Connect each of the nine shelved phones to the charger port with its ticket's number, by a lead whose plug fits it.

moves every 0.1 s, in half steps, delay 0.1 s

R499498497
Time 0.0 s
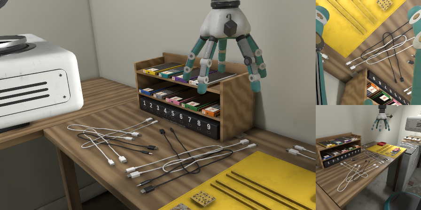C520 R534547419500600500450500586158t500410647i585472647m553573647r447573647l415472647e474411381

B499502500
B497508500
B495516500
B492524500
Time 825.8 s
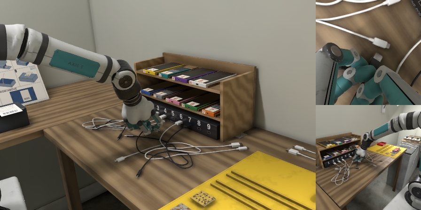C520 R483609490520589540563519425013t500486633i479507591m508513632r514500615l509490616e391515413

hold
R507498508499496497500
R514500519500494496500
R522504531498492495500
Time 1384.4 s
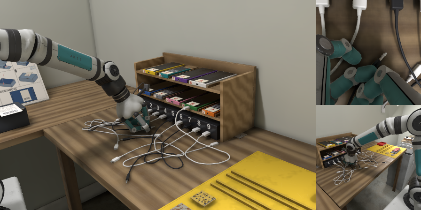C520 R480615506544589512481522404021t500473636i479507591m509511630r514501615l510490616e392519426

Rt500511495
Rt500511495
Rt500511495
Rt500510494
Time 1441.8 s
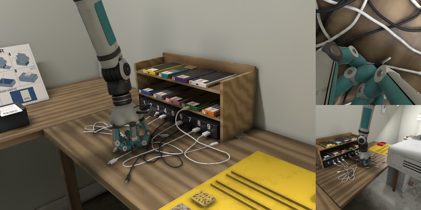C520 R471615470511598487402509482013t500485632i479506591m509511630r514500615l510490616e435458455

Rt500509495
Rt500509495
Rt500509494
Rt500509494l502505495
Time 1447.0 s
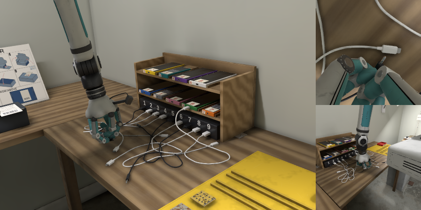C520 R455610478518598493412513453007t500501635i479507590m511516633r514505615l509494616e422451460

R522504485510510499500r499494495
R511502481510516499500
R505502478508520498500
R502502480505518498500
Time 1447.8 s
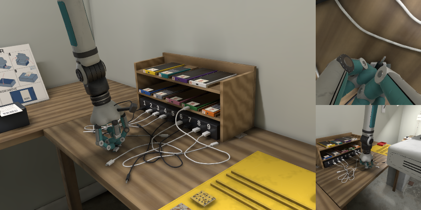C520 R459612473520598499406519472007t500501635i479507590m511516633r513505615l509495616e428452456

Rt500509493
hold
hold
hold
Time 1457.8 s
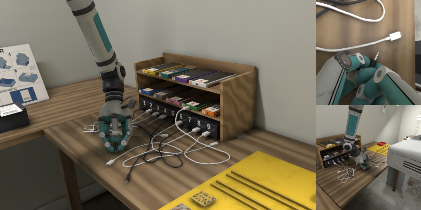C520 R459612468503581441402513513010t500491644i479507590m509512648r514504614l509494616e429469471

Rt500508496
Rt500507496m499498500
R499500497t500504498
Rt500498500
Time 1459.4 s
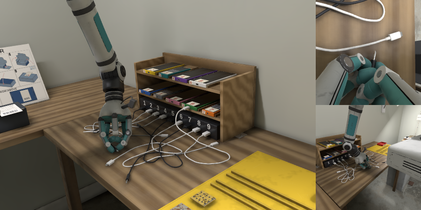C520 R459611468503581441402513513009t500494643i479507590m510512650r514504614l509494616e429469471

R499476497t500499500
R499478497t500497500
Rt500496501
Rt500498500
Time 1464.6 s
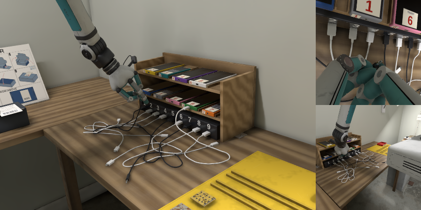C520 R478591518558581505495510401008t500496640i479507590m510513652r514504614l509494617e414453468

R492502482503534499500t500496501
R495504481502534501500
R495504481503536499500m499498500
R494504483503536499500t500501499
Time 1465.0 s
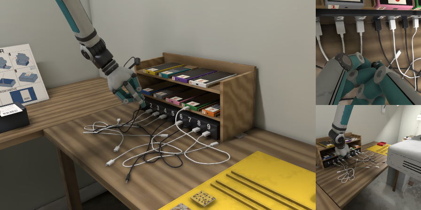C520 R477592514558581491469511406009t500492641i479507590m509512652r514504614l509494617e413455471

R494502483503534499500t500504498
R495504481503534499500
R497506477501534498500t500504498
R496506475500536500500t500503498
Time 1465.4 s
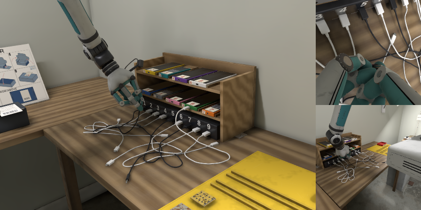C520 R476593510554581477445514418008t500495640i479507590m510512653r514504614l509494617e414458473

R497508473500536500500
R499510470498534499500
R499508470498534499500t500500499
R499508470499536502500t500499500
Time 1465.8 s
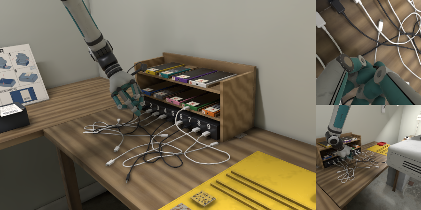C520 R475596503545580461423513438007t500497638i479507590m510513653r514504614l509494617e416463475

R499508470499536502500
R499510470498534499500t500501499
R499510470498534499500t500502499
R499508470499536502500t500504498
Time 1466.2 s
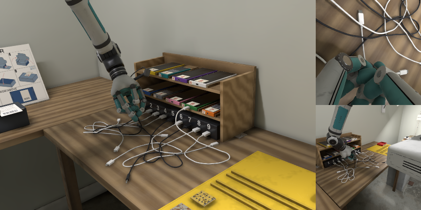C520 R475598497535580451411513457007t500496638i479507590m510513653r514504614l509494617e419466476

R499510470499536502500t500505497
R499510470500534500500t500505497
R499510470500534500500t500504498
R500510468497534501500t500500501
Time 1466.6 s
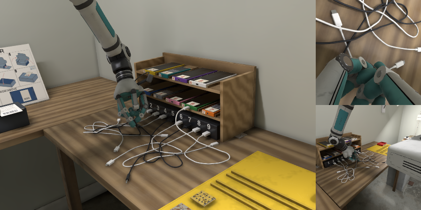C520 R474601491520580444402512483006t500498638i479507590m510513653r514504614l509495617e424470475

R503510465497534501500t500499501
R505512459499532502500t500498500
R508512456498530503500t500496501
R509514455498528503500
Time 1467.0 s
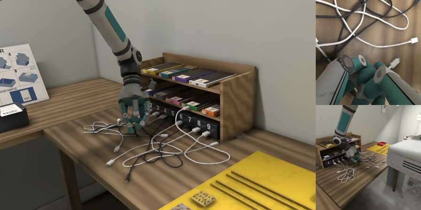C520 R474603483504579439401511508007t500497639i479507590m510513653r514504614l509495617e430473473

R509516455499528502500t500497501
R509512455499528502500t500500499
R507510463499522502500t500503498
R504508472499514502500t500504498
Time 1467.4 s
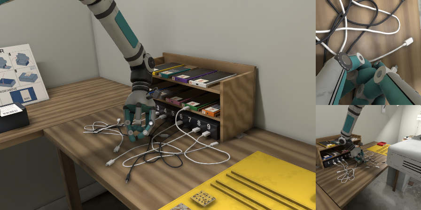C520 R476607474489578439405509528009t500494639i479507590m510512653r514504614l509494617e437477468

R501502487499508502500t500504498
Rt500503498m499498500
hold
hold
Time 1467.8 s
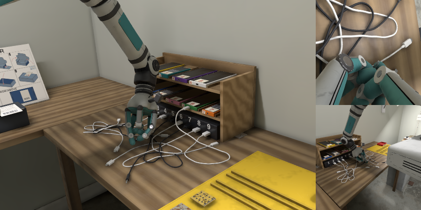C520 R477608471485578439406508533007t500498637i479507590m511513653r514504614l509495617e439478466

hold
Rt500501500
Rt500500501
hold
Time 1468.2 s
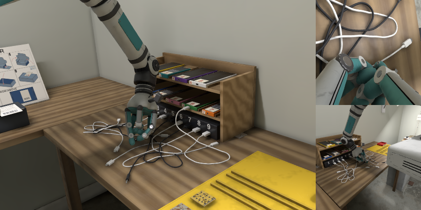C520 R477607471486578439406508533007t500498637i479507590m512514654r514504614l509494617e439478466

Rt500500501
Rt500500501
hold
Rt500499501l502504496
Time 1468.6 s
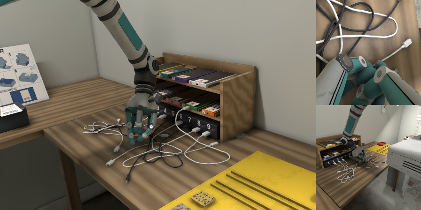C520 R477607471486578439406508533008t500497639i479507590m512513654r514504614l509494617e439478466

Rt500499501
hold
Rt500500499
Rt500500499
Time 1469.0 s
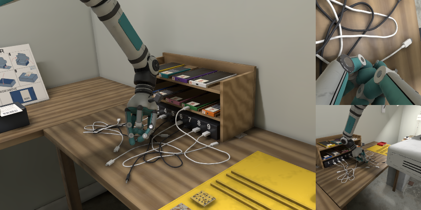C520 R477607471486578439406508533008t500496640i479507591m511513654r514504614l508494617e439478466

hold
Rt500500499
Rt500501499
hold
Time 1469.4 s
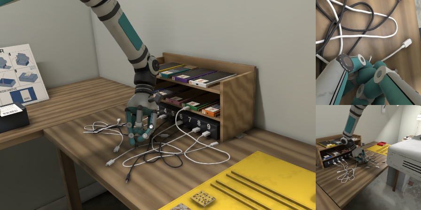C520 R477607471486578439406508533008t500496639i479507591m511513654r514504614l508494617e439478466

Rt500501499
Rt500501499
R495498504t500501499
R491498511t500501499
R487498520499502502500
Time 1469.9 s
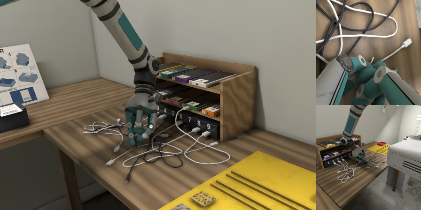C520 R476607472486578439406508533007t500497638i479507591m511513654r514504614l508494617e439478467

R483496527499504502500
R482498529498502503500
R485500523498502503500
R492506507497502505500t500500501
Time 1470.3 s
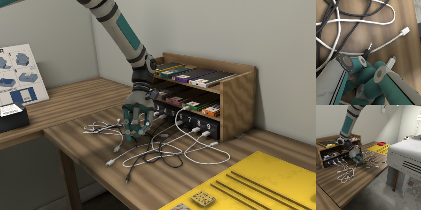C520 R472607479483577438406507534007t500498637i479507591m511513654r514504614l508494617e437481470

R502510492497502505500
R506512485499500506500t500500501
R506510485t500500501
R504508484499500502500
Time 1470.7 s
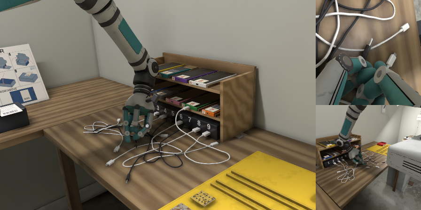C520 R473609478480575437406504535007t500497639i479507591m511513654r514504614l508494617e438484470

R506506485t500499501
R506504490
R503502490t500499500
Rt500496501
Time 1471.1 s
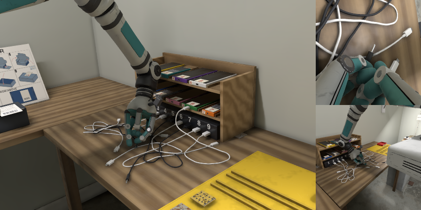C520 R474611476479575437406504535007t500497639i479507591m511513654r514504614l508494617e440486469

R500500496
hold
Rt500497501
hold
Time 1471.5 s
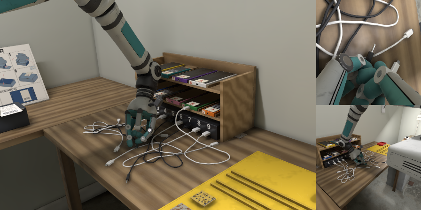C520 R474611475479575437406504535008t500496638i479507591m511513654r514504614l508494617e440486469

Rt500499500
Rt500502499
Rt500504498
Rt500506497
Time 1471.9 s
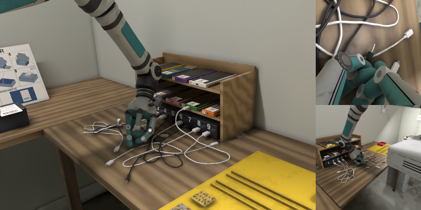C520 R474611475479575437406504535008t500496637i479507591m511513654r514504614l508494617e440486469

Rt500505497
Rt500502499
Rt500500501
Rt500499500i501500501r500498499l501502499
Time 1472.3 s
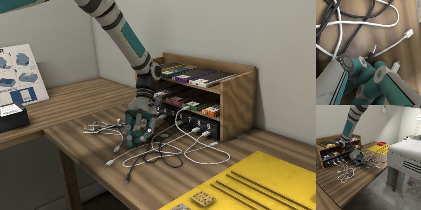C520 R474611475479575437406504535006t500499636i479507591m511513654r514504614l508495617e440486469

hold
Rt500499500
Rt500500501l501502499
hold
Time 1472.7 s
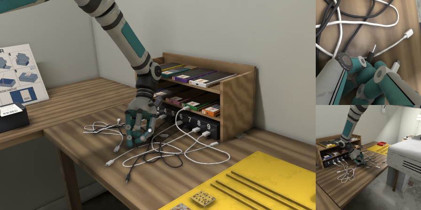C520 R474611475479575437406504535007t500497637i479507590m511513654r514504615l508494617e440486469

hold
hold
hold
Rt500499500i500500502
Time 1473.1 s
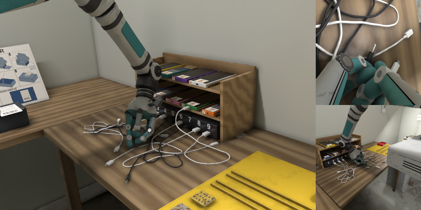C520 R474611475479575437406504535007t500497638i479507590m511513654r514504615l508494617e440486469

Rm499502500l501502499
hold
hold
Rt500499500m500501500
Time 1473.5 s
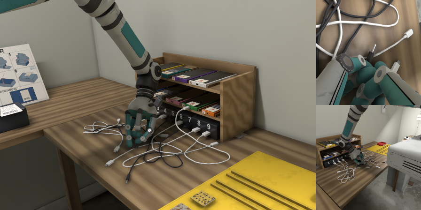C520 R474611475479575437406504535009t500497637i479507591m511515654r514505615l508494618e440486469

hold
hold
Rm500501500
Rt500499500
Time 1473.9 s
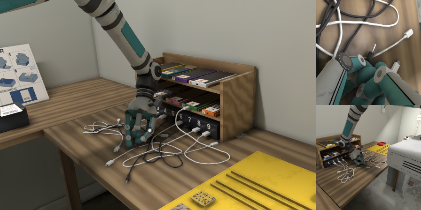C520 R474611475479575437406504535009t500497637i479507591m512516654r514505615l508494618e440486469

hold
Rm501501500
hold
Rt500499500
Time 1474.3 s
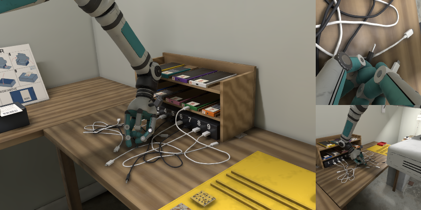C520 R474611475479575437406504535010t500496637i479507591m512517654r514505615l508494618e440486469

hold
hold
R499490497t500483503i501500502m506508501r496485487l507511483
R499482497501500498500t500482503
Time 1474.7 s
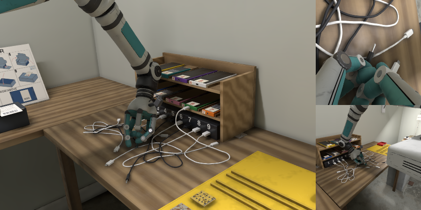C520 R474611475479575437406504535012t500495637i479507591m513517654r514504615l508494618e440486469

R493474501504498497500t500481503m506508500r497485486l507511483
R486474504509494496500t500479504m506508500l507510483
R479480509515490494500t500480503m506508499r497485486
R470486513520486493500t500485502m505507499
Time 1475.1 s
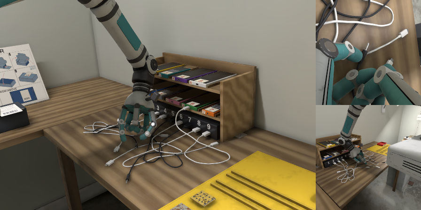C520 R472607476483578440406505532037t500469642i479507590m520527654r514503614l508495616e438479468

R467490514524484493500m502503498
R467492514524482493500m499499497
R469492515524482493500t500498501m497497497
R469492515525484496500m497495496
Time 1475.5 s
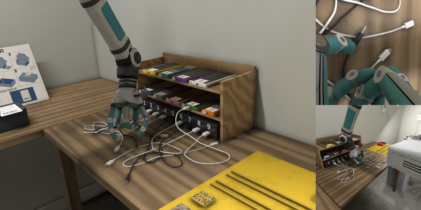C520 R466605480495588453402505521046t500458643i479507590m521530652r515503613l509494616e431467467

R475492511520486497500t500498501m496495496
R483494506514490499500t500497501m497496496
R492496502507494499500t500497502
R497498498503498499500t500497502m499499499
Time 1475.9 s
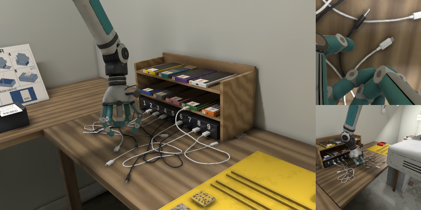C520 R461604483500594465401505512043t500455644i479507590m517524647r515503613l509494616e426459465

hold
hold
Rt500494500m495493500
Rt500517500
Rt500523500m496494500
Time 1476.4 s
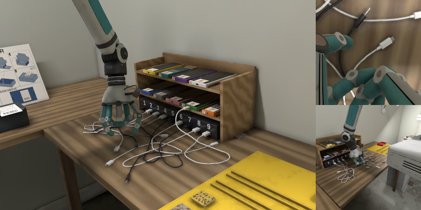C520 R461604483501594465401505511044t500450646i479507590m515521647r515503613l509494616e426458465

Rt500524499
Rt500512499
hold
hold
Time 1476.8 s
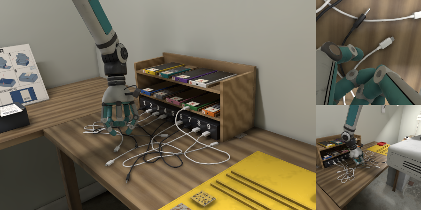C520 R461604483501594465401505512023t500476646i479507590m512516646r515503613l509494616e426458465

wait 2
R499500497
Re504500505
Re509496509
R501500498e510496510
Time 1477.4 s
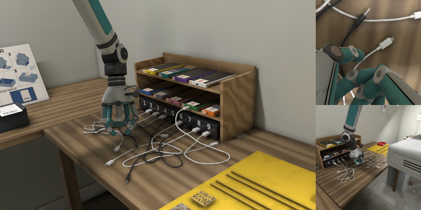C520 R461604483501594465401505512023t500476646i479507590m512516646r515503613l509494616e426458465

Re511496513
Re511494513
Re511492513
Re511492513
